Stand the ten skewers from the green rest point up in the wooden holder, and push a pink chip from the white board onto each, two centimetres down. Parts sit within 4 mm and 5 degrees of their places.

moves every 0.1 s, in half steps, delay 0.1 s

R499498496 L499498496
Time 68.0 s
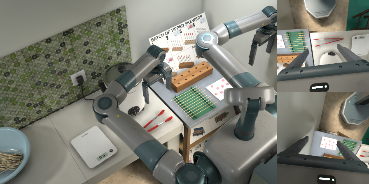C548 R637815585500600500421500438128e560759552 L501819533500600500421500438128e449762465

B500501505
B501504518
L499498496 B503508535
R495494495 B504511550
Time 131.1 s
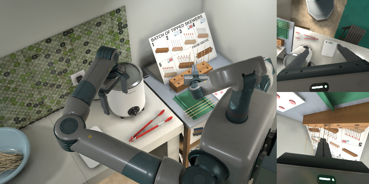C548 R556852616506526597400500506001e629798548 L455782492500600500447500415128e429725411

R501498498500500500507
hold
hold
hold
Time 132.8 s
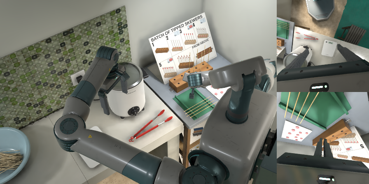C548 R556860592512575565410481540007e632799546 L455782492500600500447500415128e429725411

R505536426434536539500
R505536426432536539500
R505536426432534539500
R505534426434534539500
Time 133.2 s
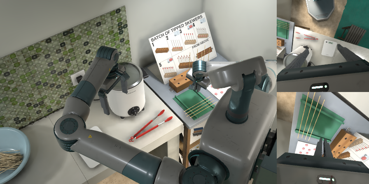C548 R557867580502596528426483565007e638798543 L455782492500600500447500415128e429725411

R504530432439532535500
R503526441448528531500
R502518456461520523500
R502512468473514516500
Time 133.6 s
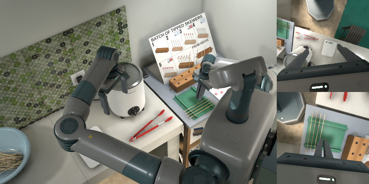C548 R558872569484599494442495582007e645801536 L455782492500600500447500415128e429725411

R501506481486508508500
hold
hold
R501498498500500500500
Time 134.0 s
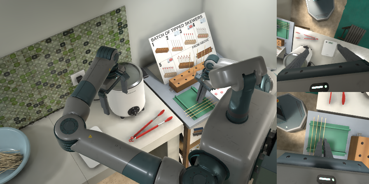C548 R558874566478597486446500584007e646803533 L455782492500600500447500415128e429725411

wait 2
R501504498
R502510499
R502518499
R500522500
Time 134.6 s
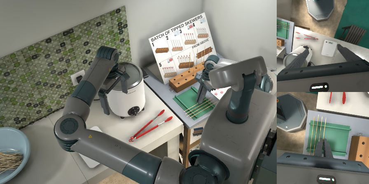C548 R558875566478597486446500584007e646803532 L455782492500600500447500415128e429725411

R499522498
R501516498
R501508498
hold
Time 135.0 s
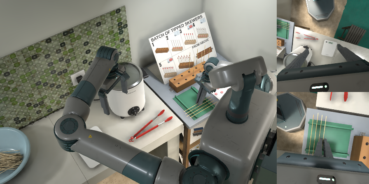C548 R558879566478597486446500584007e645805532 L455782492500600500447500415128e429725411

hold
hold
R499498498500500500493
hold
hold
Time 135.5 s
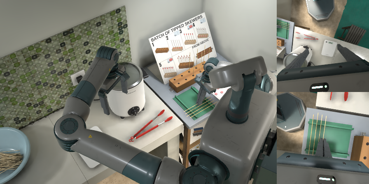C548 R558879566478597486446500584002e645805531 L455782492500600500447500415128e429725411

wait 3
R501492498
R500484500502498499500
R498470507508496498500
R494456514515492494500
